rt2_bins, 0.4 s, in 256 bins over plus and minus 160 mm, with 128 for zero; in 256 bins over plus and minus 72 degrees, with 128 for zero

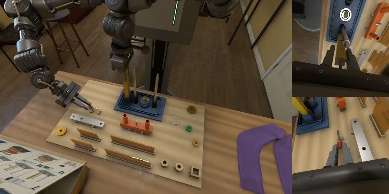R 521 -228 852, 0 77 -64, 100 0 0, 13. L 416 -65 997, 0 1 -100, 100 0 0, 30. Base. Camera 829 128 1442, -59 -14 -80, -26 96 2

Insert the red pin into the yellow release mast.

0 113 139 141 128 128 128 230 128 128 149 128 128 128 149 128 128 128
